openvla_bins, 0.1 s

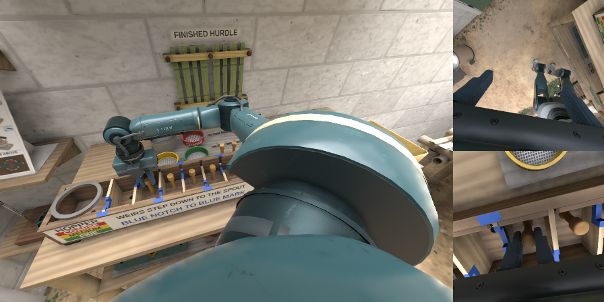R -267 105 555, 2 74 67, 96 -20 19, 20. L -435 184 -92, -1 74 67, 51 -57 64, 110. Base. Head -59 42. Camera 542, 0 -74 -67

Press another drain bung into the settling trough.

128 131 131 128 128 128 0 128 128 128 128 128 128 255 128 128 128 128 128
